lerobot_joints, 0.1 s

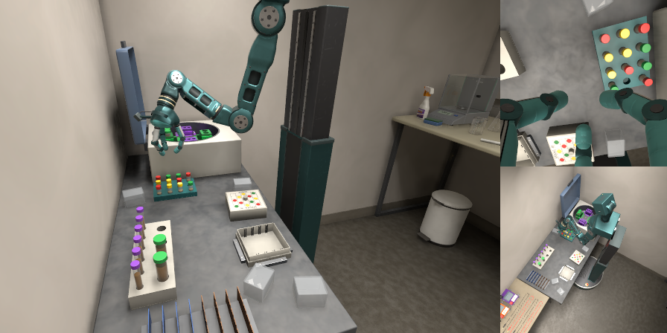R joints 22 8 119 35 -102 133, 425 -73 240, 0 -1 -100, -77 -64 0, 40, tips 0 -28 152, 25 14 152, -24 14 152. Torso joints 820. Base. Camera 526 893 610, -37 -83 -42, -92 40 3
{"j1.pos": 21.9, "j2.pos": 8.1, "j3.pos": 118.9, "j4.pos": 35.2, "j5.pos": -102.4, "j6.pos": 133.3, "grip.pos": 27, "thumb_x.pos": 0.0, "thumb_y.pos": -28.0, "thumb_z.pos": 152.2, "index_x.pos": 24.7, "index_y.pos": 14.2, "index_z.pos": 152.1, "middle_x.pos": -24.4, "middle_y.pos": 14.1, "middle_z.pos": 152.3, "t1.pos": 819.7, "forward.pos": 0.0, "left.pos": 0.0, "turn_left.pos": 0.0}

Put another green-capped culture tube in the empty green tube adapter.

{"j1.pos": 10.3, "j2.pos": 8.0, "j3.pos": 117.4, "j4.pos": 31.6, "j5.pos": -97.2, "j6.pos": 138.8, "grip.pos": 27, "thumb_x.pos": 0.0, "thumb_y.pos": -27.2, "thumb_z.pos": 152.2, "index_x.pos": 25.0, "index_y.pos": 13.9, "index_z.pos": 152.1, "middle_x.pos": -23.6, "middle_y.pos": 13.7, "middle_z.pos": 152.3, "t1.pos": 819.8, "forward.pos": 0.0, "left.pos": 0.0, "turn_left.pos": 0.0}
